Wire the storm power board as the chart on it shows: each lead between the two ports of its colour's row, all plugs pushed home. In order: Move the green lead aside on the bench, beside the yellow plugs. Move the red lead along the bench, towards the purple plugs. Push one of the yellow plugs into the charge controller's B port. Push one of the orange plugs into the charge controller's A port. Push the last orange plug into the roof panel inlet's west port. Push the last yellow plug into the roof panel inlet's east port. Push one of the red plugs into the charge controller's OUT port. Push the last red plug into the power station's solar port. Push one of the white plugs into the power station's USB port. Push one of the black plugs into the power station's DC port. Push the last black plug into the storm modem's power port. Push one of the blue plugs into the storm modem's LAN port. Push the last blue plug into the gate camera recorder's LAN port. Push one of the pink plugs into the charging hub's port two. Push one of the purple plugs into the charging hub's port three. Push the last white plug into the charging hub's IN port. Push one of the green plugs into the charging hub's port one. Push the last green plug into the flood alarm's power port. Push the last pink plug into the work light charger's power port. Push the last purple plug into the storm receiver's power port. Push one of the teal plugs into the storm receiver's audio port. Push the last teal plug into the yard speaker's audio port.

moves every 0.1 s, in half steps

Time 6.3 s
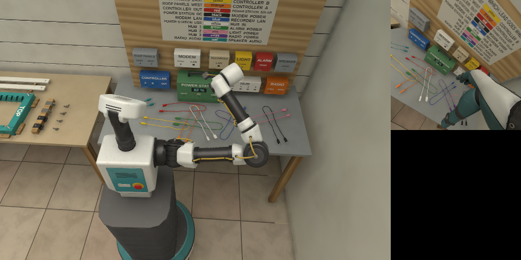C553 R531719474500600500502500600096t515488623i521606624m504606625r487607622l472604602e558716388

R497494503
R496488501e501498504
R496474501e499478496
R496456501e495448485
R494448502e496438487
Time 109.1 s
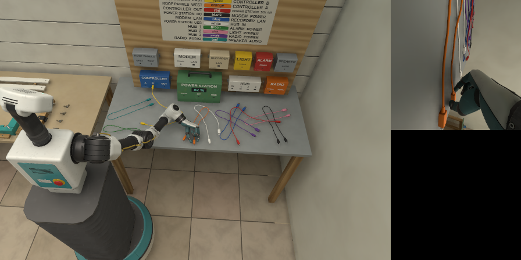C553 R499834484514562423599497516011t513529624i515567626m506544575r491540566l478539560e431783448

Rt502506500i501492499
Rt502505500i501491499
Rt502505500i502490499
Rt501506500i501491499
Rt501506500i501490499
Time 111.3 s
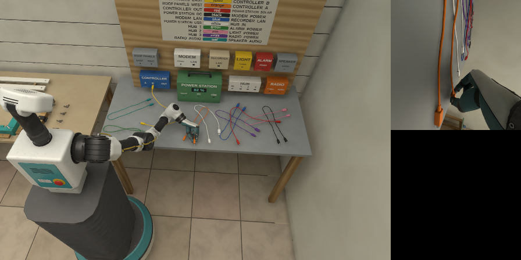C553 R499832483514563423599498516000t514537624i516558626m506545563r490541556l478541551e432785446

R496462478t502508498i502490497
R496466478t502509498
Rt502510497
R498492494
hold
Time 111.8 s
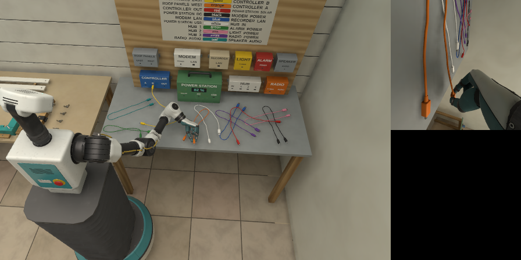C553 R499826479514563423599498516001t514536624i516558626m506545563r490543556l478542551e434788441

hold
R498496499
hold
R501486504499498498500
R508468512497494497500
R513446523496488495500
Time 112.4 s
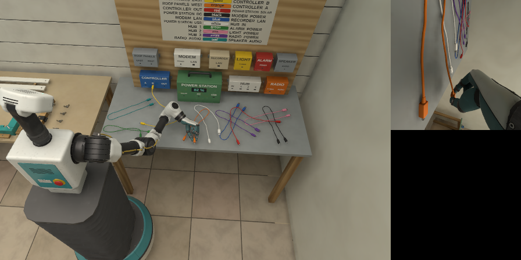C553 R500824481516562423598497518001t514536624i516558626m506545563r490543556l478542551e434787441

R517428530494486493500
R522416537494484493500
R523412541493482492500
R523412543495478491500
R522410546495478491500
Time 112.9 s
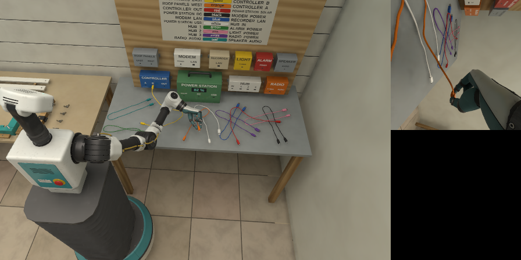C553 R506805491531557423594492532001t514536624i516558626m506545563r490543556l478542551e435781447

R522412548496478493500
R522414552496476493500
R520418553498474492500
R520416554498474492500
R520418554498474492500t503511497i501489496m500499501
